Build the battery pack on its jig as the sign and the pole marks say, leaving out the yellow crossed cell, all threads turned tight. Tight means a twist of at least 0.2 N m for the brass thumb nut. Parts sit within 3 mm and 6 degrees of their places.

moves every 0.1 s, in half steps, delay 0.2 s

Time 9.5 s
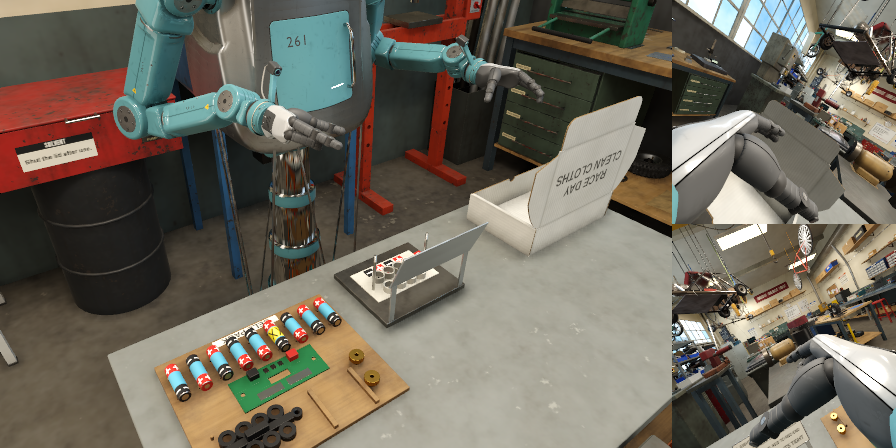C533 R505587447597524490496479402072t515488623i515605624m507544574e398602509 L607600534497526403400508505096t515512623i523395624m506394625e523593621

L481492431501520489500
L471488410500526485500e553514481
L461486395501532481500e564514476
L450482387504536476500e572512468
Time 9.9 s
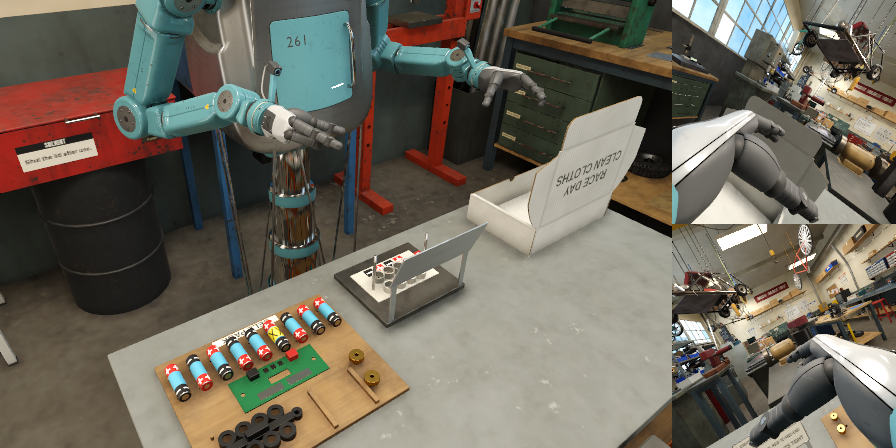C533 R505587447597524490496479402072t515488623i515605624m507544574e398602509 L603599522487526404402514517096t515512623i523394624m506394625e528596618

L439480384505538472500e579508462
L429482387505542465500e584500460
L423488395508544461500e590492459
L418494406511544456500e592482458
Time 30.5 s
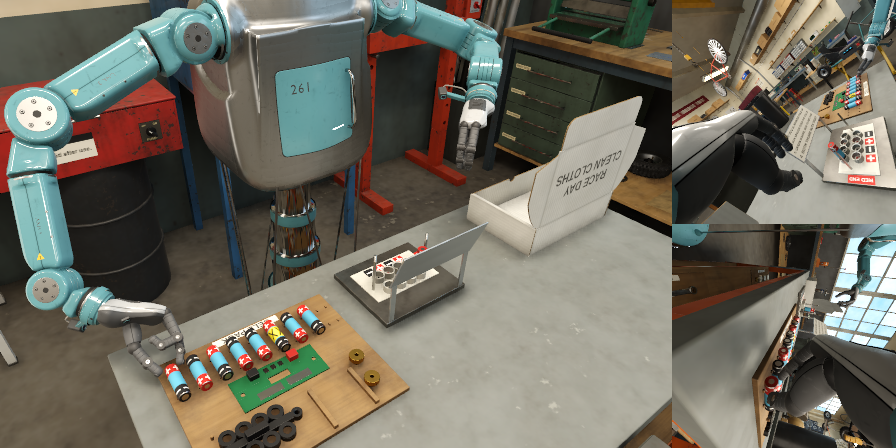C533 R434666392551557436582490557011t515528624i515566626m507543574e380581447 L571618485490592463523539589030t515476624i524431625m506431625e595583595

R501504498
hold
hold
R500500500502500499500t500502500i500496499
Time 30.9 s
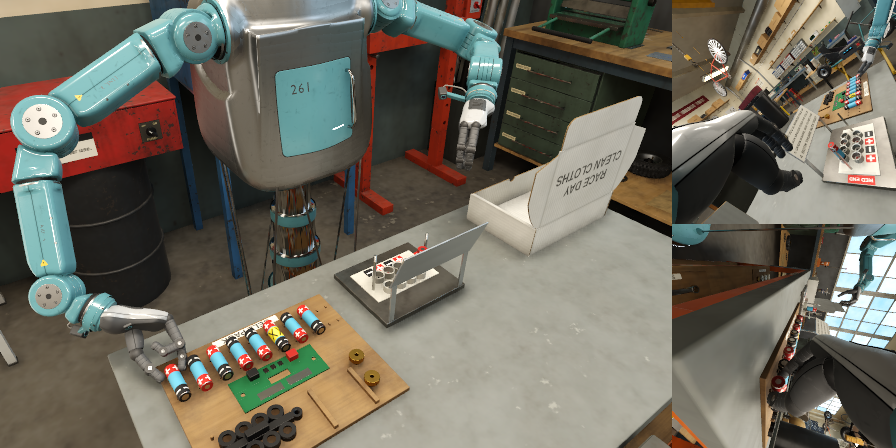C533 R435668391551557436582491557011t515528624i515566626m507543574e382584447 L571618485490592463523539589030t515476624i524431625m506431625e595583595

Rt500505500i500494500
Ri500496500
Rt501500500i500498500
Rt501506498i501491497m500500499
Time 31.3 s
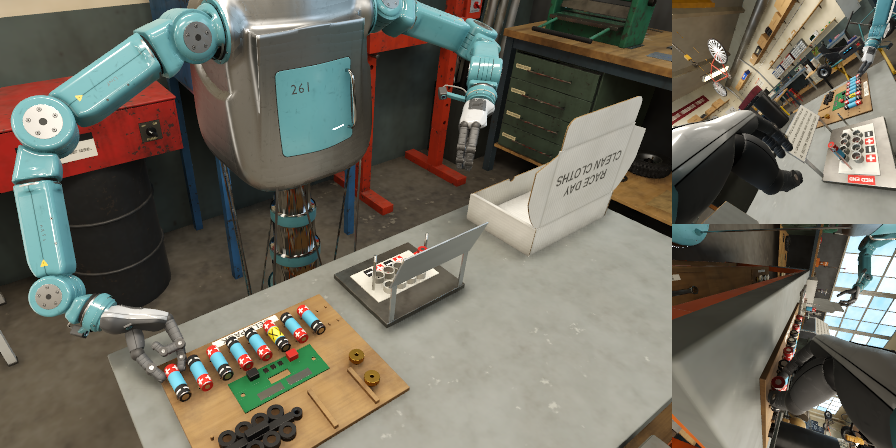C533 R435668391552557436582490557008t515531624i515564626m507543574e382585447 L571618485490592463523539589030t515476624i524431625m506431625e595583595

Rt502514496i503484495m500500497
Rt502519493i504480492
R498498501m500500497
R498484501t502519494i503480493m500500497
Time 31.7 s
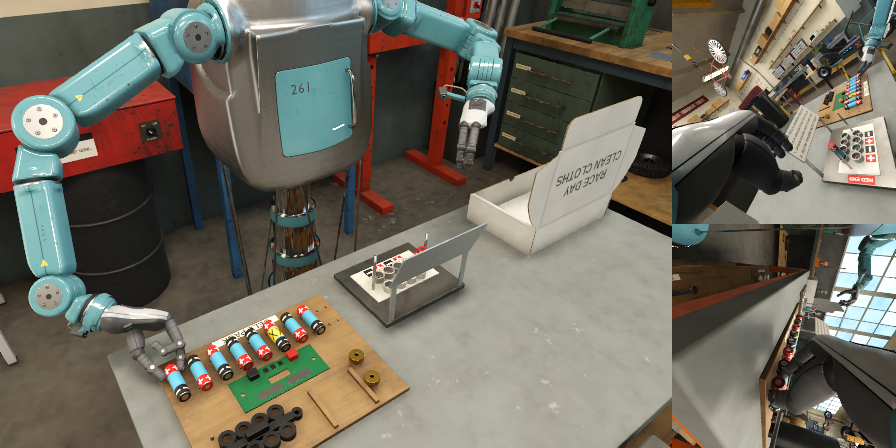C533 R435668391552557436582490557006t515532624i516562626m507543572e382585447 L571618485490592463523539589030t515476624i524431625m506431625e595583595

R502464501502500501500m500500497
R515448508518504503500m500500497
R531442521535510505500
R554444537549518505500m500500497
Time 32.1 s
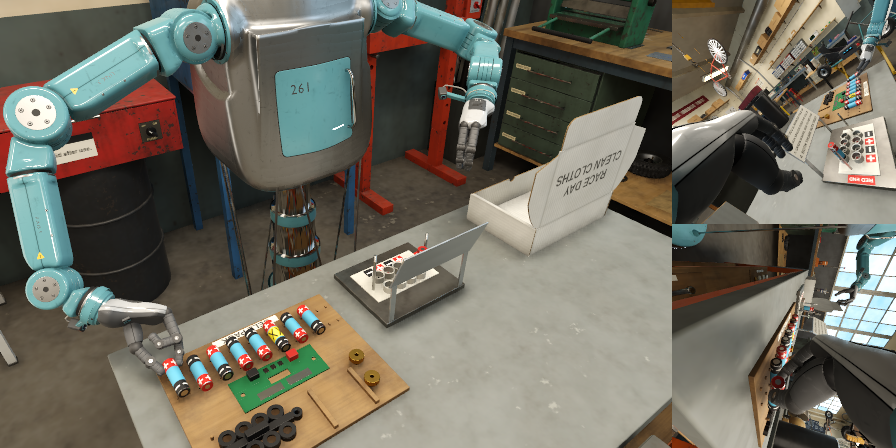C533 R435665391551558437582490557005t515532624i517562626m507543569e380581447 L571618485490592463523539589030t515476624i524431625m506431625e595583595

R572448551557524503500
R585454560560528500500m500500497
R591460566559530496500
R594466570557532495500
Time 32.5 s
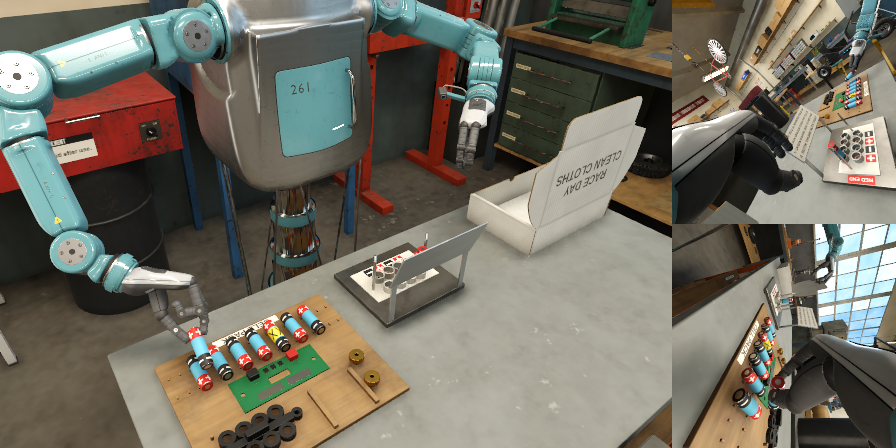C533 R447653401541580456589474537005t515532624i517562626m507544565e377567446 L571618485490592463523539589030t515476624i524431625m506431625e595583595

R596470569557534495500m500501499
R598474570557536495500
R600476570554538493500
R600478570554540493500
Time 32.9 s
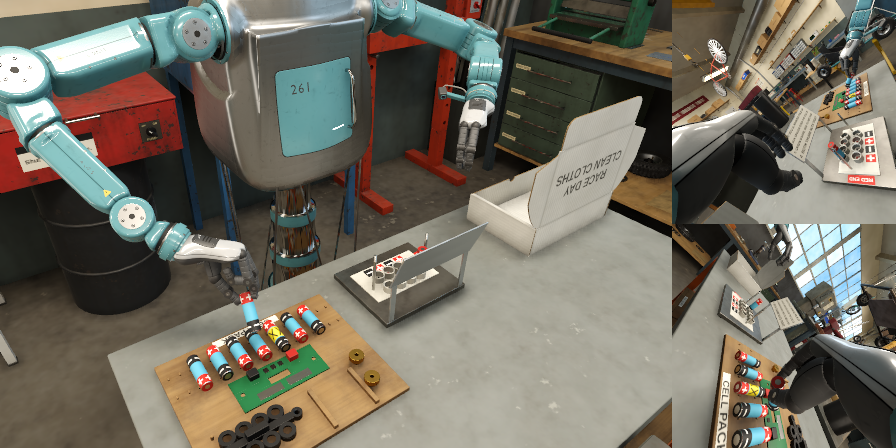C533 R465647414536591480593464505006t515532624i517562626m507544564e377565445 L571618485490592463523539589030t515476624i524431625m506431625e595583595

R600480570554540493500
R601484572552540494500
R601488572552540494500e554590491
R603490571550542494500e569600495
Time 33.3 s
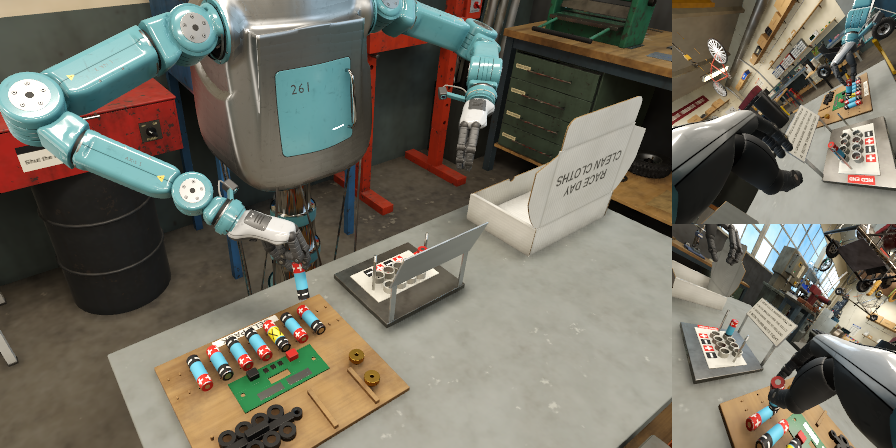C533 R489642432540591509585467460006t515532624i517562626m507544563e383574442 L571618485490592463523539589030t515476624i524431625m506431625e595583595

R605492573547542497500
R608494574542544501500t503519493
R607498572536546503500
R608504570528550505500e645616560
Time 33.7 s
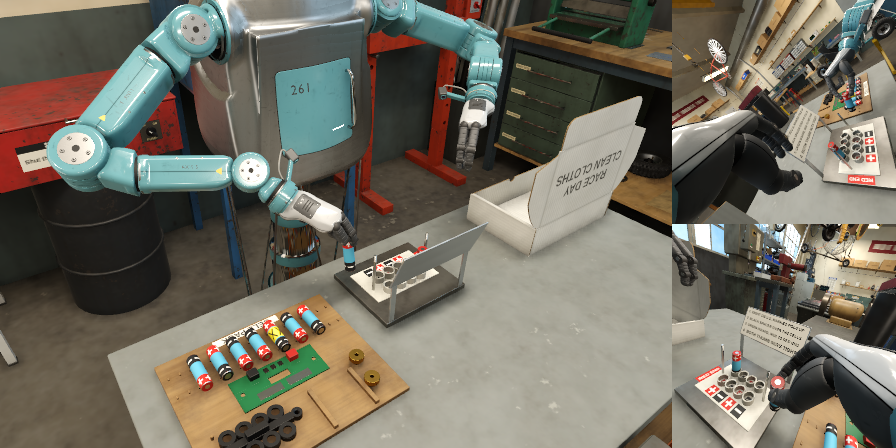C533 R512640448548583528567486427006t515532624i517562626m507544563e397596441 L571618485490592463523538589030t515476624i524431625m506431625e595583595

R609508565518554505500e658598577
R592514549506552507500e646570584
R566520529496546507500e612544577
R534526511493530506500e562522551
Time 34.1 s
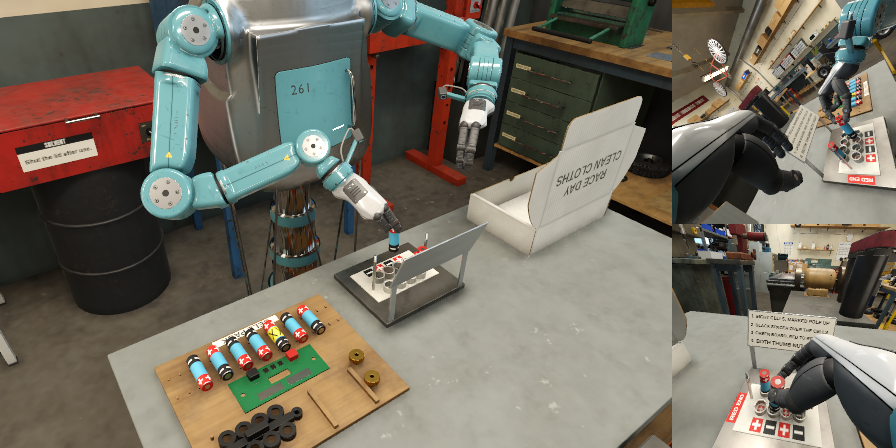C533 R535641462556579523536502407006t516532624i517562626m507544563e427620453 L571618485491592463523538590030t515476624i524431625m506431625e595583595

R511528503495514504500e521510525
R502520499e502504508
hold
R500500500500500500500
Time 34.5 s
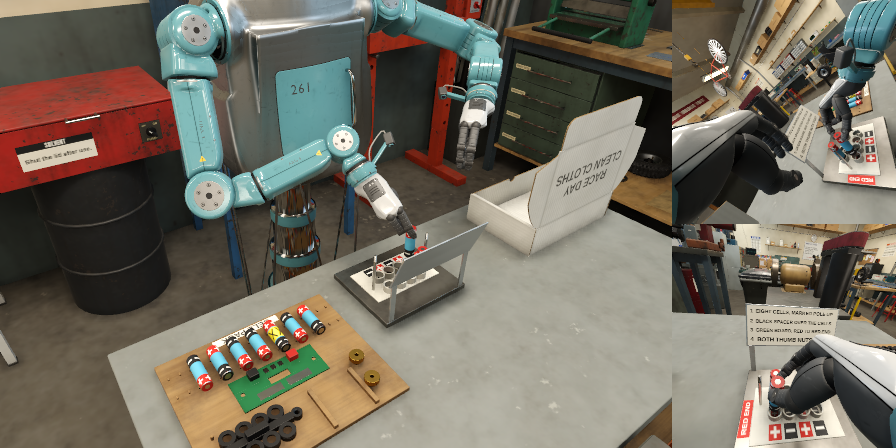C533 R542646463556582510517500401006t516532624i517562626m507544563e442626464 L571618485490592463523539589030t515476624i524431625m506431625e595583595

hold
hold
R498504501
R498508499
R498512499
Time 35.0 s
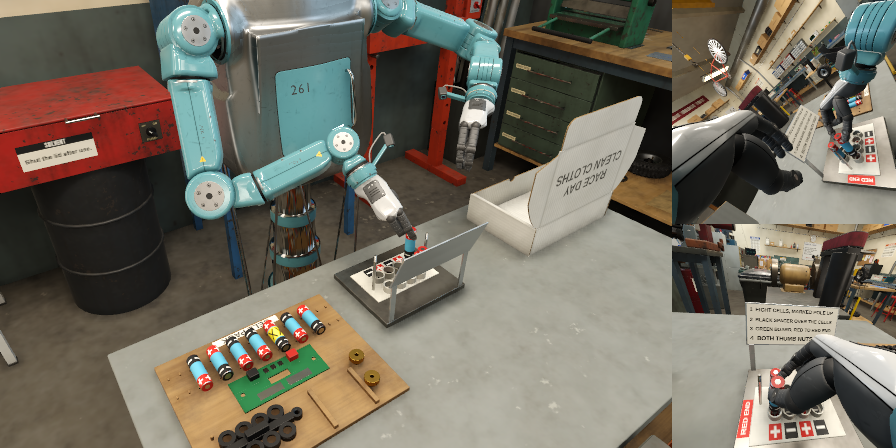C533 R542647463556582510517500401006t516532624i517562626m507544563e442626464 L571618485490592463523539589030t515476624i524431625m506431625e595583595

R498512501
R500514500t504519494i502480492
R500516500
R500520500
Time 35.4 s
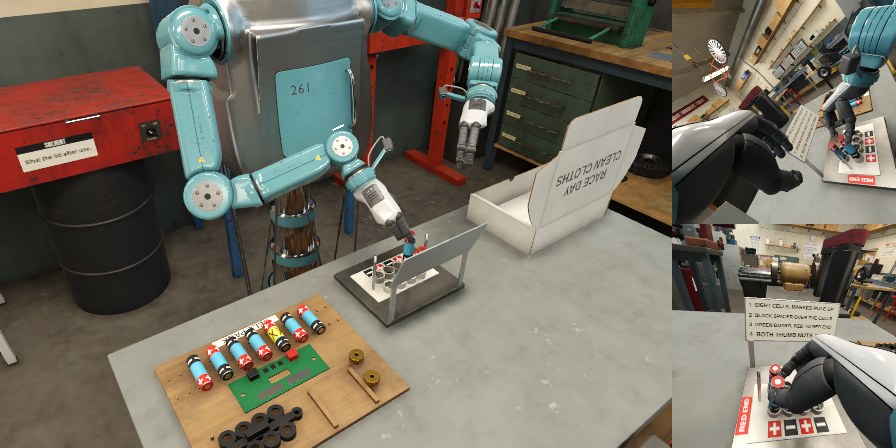C533 R542649463556582510517500401006t516532624i517562626m507544563e441626465 L571618485490592463523539589030t515476624i524431625m506431625e595583595

R500522500
hold
hold
hold
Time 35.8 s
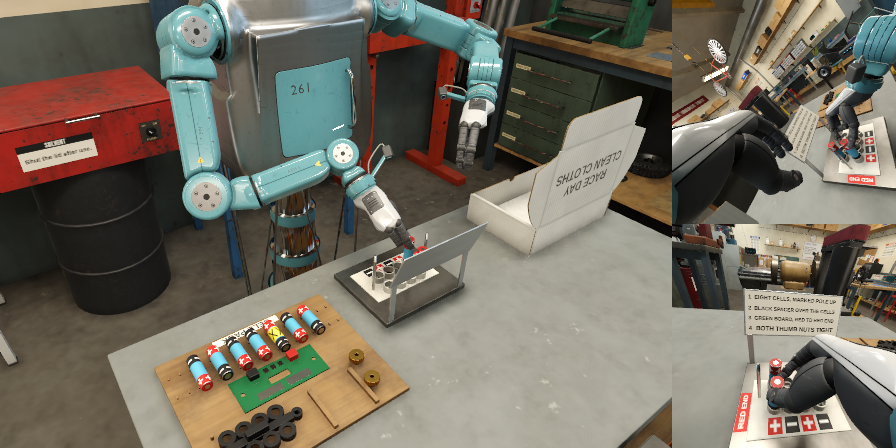C533 R542653463556582510517500401006t518532624i516561625m507544563e440627465 L571618485490592463523539589030t515476624i524431625m506431625e595583595

Rt501520493i503481493
hold
R501500502
hold
hold
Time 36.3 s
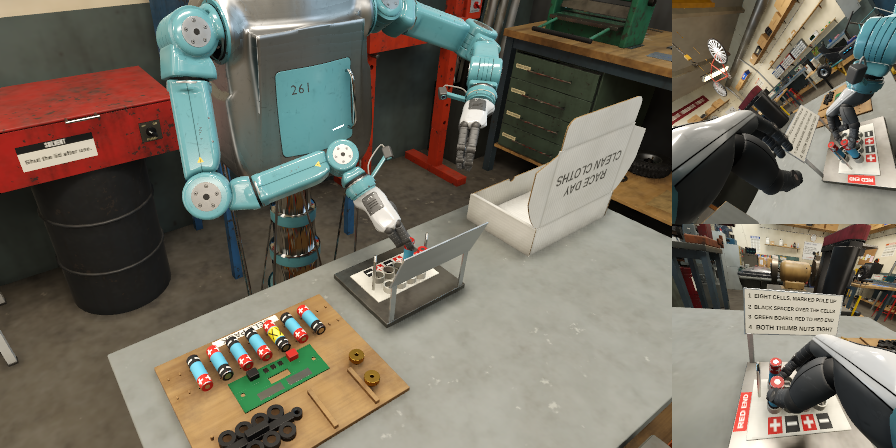C533 R542653463556582510517500401006t518532624i517561625m507544563e440627466 L571618485490592463523539589030t515476624i524431625m506431625e595583595

hold
Re497506511
R501498502e493518541
Re491524567
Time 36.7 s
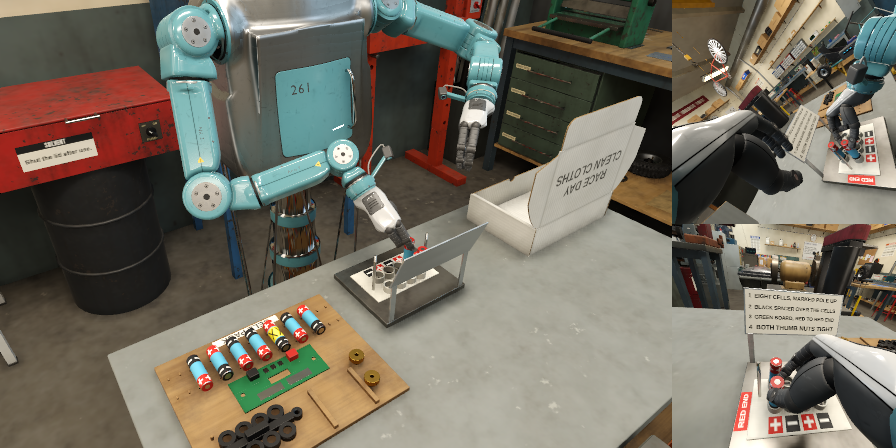C533 R542653463556582510517500401006t517532624i517561625m507544563e440627466 L571618485490592463523539589030t515476624i524431625m506431625e595583595

Re493524579
Re496520582
Re501516585
R500502500t501513496i501487496e504510574
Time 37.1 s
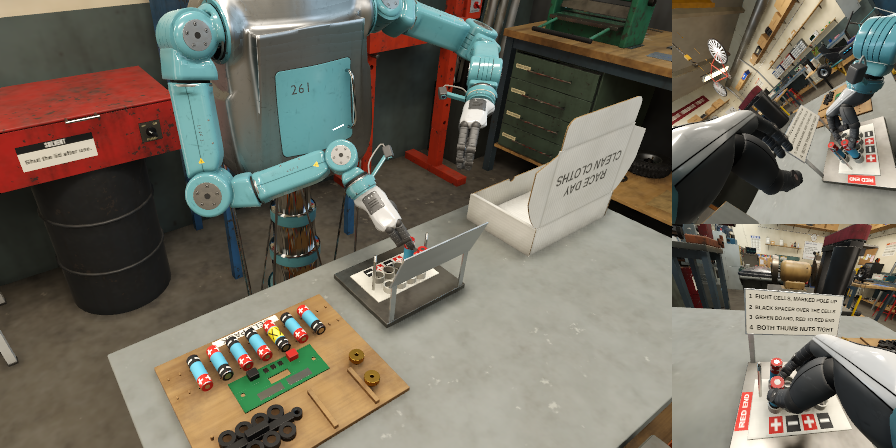C533 R542653464556582510517500402006t517532624i517561625m507544563e439631478 L571618485490592463523539589030t515476624i524431625m506431625e595583595

R500502500500502500500t500503499i500497499e502504537
Rt500499500i500501500e501500502
Rt500499500
R498496501500498500500t500498500i500501500
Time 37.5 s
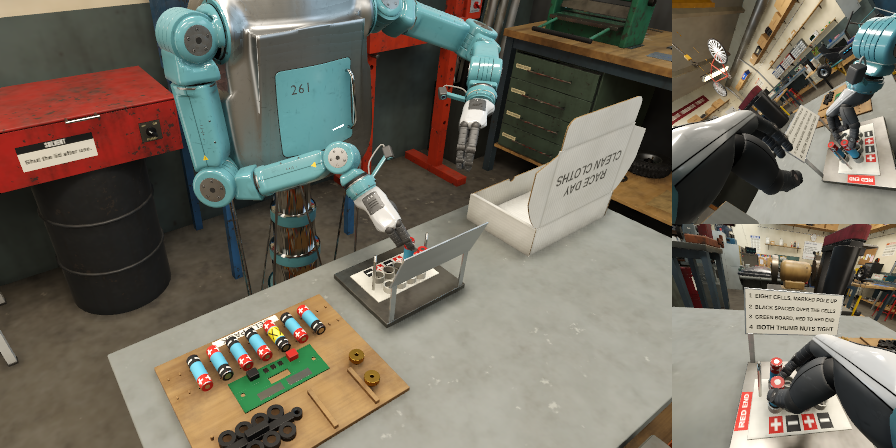C533 R542653464556582510517500401007t517531624i516562626m507544563e440633491 L571618485490592463523539589030t515476624i524431625m506431625e595583595

R498478501499496498500t500498500i500502500
R492466494495492497500t500498500
R469464479484476494500
R443470466474460495500m500499504
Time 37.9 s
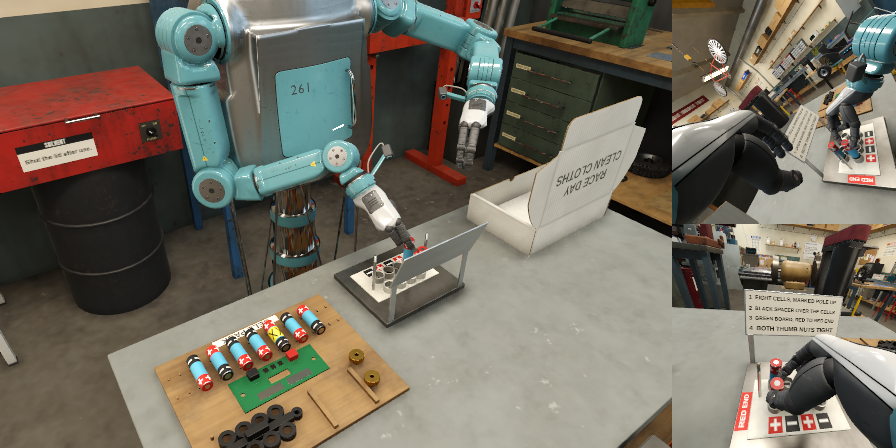C533 R542651464556582510518500402011t517529624i516564626m507544563e440633490 L571618485490592463523539589030t515476624i524431625m506431625e595583595

R416480453466452499500t499500500i499500500m500500506e376468395
R401488442462450506500m500500506e362440383
R393494436460450513500m499500506e362412384
R391498435459450517500t499500500m499500505e372390396
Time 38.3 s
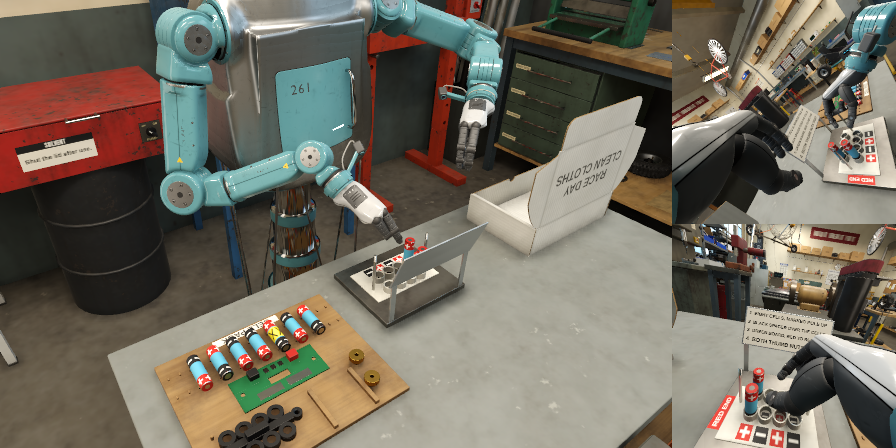C533 R530645457556583510541483411012t516528624i516566626m507544567e422630476 L571618485490592463523539589030t515476624i524431625m506431625e595583595

R389502435458452520500m500499503e384372412
R389504435456454522500m500500502
R389508435457454524500
R391510435457454524500
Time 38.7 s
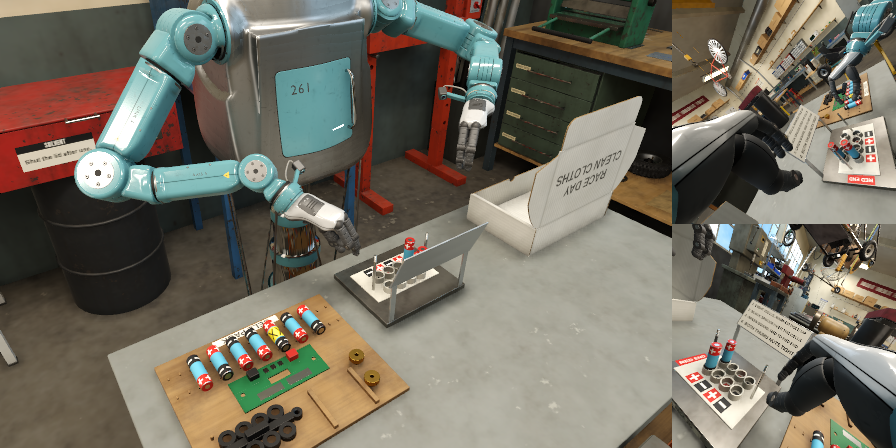C533 R510645445545589503569468435012t515528624i515566626m506544573e395608454 L571618485490592463523539589030t515476624i524431625m506431625e595583595

R390512433459454524500
R401512440462458521500
R431508461475472513500
R464506481487484506500
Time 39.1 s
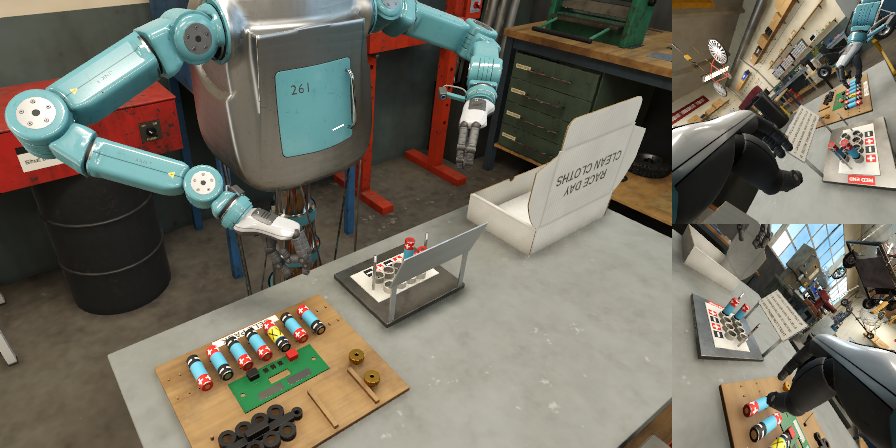C533 R483647430529594484593468479012t515528624i515566626m506544574e381579446 L571618485490592463523539589030t515476624i524431625m506431625e595583595

R478506487493490504500
R478504487493490504500
R478504487490490503500
R478504487490490503500
